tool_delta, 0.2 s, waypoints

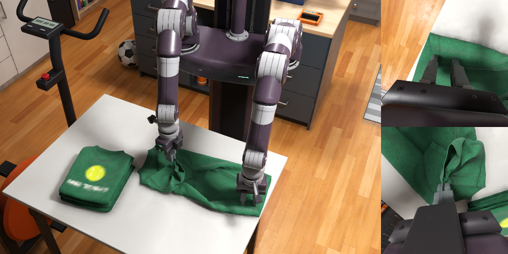R -88 1105 1000, 0 100 4, -58 3 -82, 3. L 182 1166 848, 0 100 1, -100 0 10, 30. Base. Camera 1984, -1 69 72, 100 1 0

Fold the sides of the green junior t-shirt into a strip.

R495480515500500509498 L500501501 B500500500
